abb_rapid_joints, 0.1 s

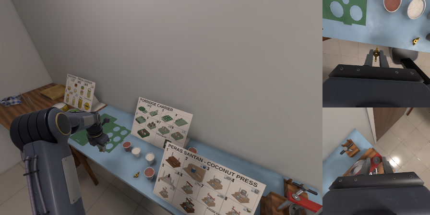R joints 1 18 -79 102 33 30 -31, 243 -656 244, 19 -40 -89, -90 -43 0, 34. L joints 8 39 -18 82 -10 54 -36, 515 388 156, 0 0 -100, -35 -94 0, 17. Torso joints 573. Base. Camera 60 7 802, 80 8 -59, 10 -100 0
T_ROB_R: MoveAbsJ [0.8,18.2,-78.8,102.5,32.6,30.3,-30.9], vmax, fine, tool0;
T_ROB_R: g_MoveTo 34.4;
T_ROB_L: MoveAbsJ [7.6,38.6,-17.9,81.6,-9.5,54.0,-36.4], vmax, fine, tool0;
T_ROB_L: g_MoveTo 16.9;
Set_torso [572.5];
Set_base [0.0,0.0,0.0];

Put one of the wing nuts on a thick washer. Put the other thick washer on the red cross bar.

T_ROB_R: MoveAbsJ [-14.5,16.5,-93.6,101.5,26.9,35.3,-25.8], vmax, fine, tool0;
T_ROB_L: g_MoveTo 7.8;
Set_base [0.0,0.1,0.0];
